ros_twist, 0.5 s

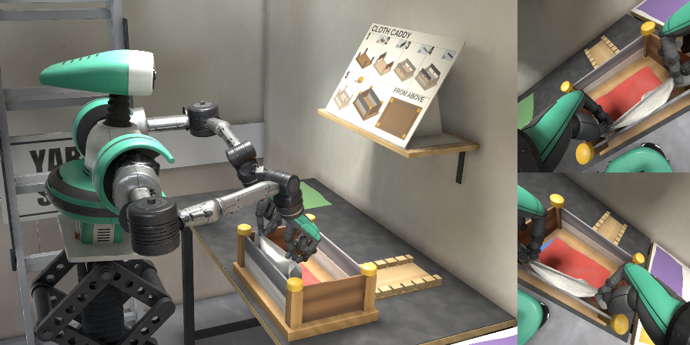R 381 -372 969, -26 11 -96, 97 3 -26, 0, tips 12 54 117, 22 41 122, 5 62 122, -10 43 56, -22 42 51. L 380 -207 964, -25 -11 -96, -97 3 25, 0, tips 11 -40 125, 23 -47 125, 7 -56 124, -10 -44 55, -22 -42 50. Base. Camera -215 -1569 1660, 37 87 -34, 92 -38 2

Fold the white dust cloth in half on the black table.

right_twist: {linear: {x: -0.007, y: -0.001, z: -0.037}, angular: {x: 0.01, y: 0.01, z: 0.00}}
right_gripper: {position: 0.000}
right_thumb: {thumb_x: 0.000, thumb_y: 0.000, thumb_z: 0.000}
right_index: {index_x: 0.000, index_y: 0.000, index_z: 0.000}
right_middle: {middle_x: 0.000, middle_y: 0.000, middle_z: 0.000}
right_ring: {ring_x: 0.000, ring_y: 0.000, ring_z: 0.000}
right_little: {little_x: 0.000, little_y: 0.000, little_z: 0.000}
left_twist: {linear: {x: -0.008, y: 0.000, z: -0.040}, angular: {x: 0.00, y: 0.00, z: 0.00}}
left_gripper: {position: 0.000}
left_thumb: {thumb_x: 0.000, thumb_y: 0.000, thumb_z: 0.000}
left_index: {index_x: 0.000, index_y: 0.000, index_z: 0.000}
left_middle: {middle_x: 0.000, middle_y: 0.000, middle_z: 0.000}
left_ring: {ring_x: 0.000, ring_y: 0.000, ring_z: 0.000}
left_little: {little_x: 0.000, little_y: 0.000, little_z: 0.000}
cmd_vel: {linear: {x: 0.000, y: 0.000}, angular: {z: 0.000}}
